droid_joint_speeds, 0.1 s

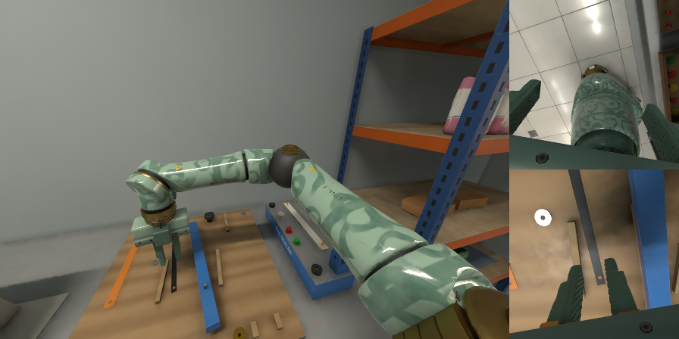R joints 124 29 -106 86 -106 101 -135, 600 -151 67, 0 0 -100, -37 -93 0, 24. L joints 62 96 -35 144 141 -115 118, 331 350 63, -7 -1 -100, 49 -87 -3, 110. Torso joints 154. Base. Head -46 20. Camera 221 -66 424, 65 -67 -35, -72 -70 0

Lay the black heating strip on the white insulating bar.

[-0.02, 0.00, -0.01, 0.01, -0.01, -0.02, 0.02, 0.78, 0.00, 0.02, -0.01, 0.00, -0.01, 0.02, -0.03, 0.00, 0.000, 0.000, 0.000, 0.00, 0.00, 0.00]
